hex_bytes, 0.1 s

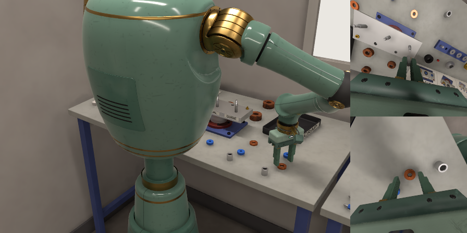R 356 767 1133, 0 100 0, -92 0 -39, 48. L 91 580 1502, 0 100 0, -90 0 43, 11. Base. Camera 798, -1 46 89, 100 3 0

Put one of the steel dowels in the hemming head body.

8008008008008008008FC7E36F48888017ED877FED800800800
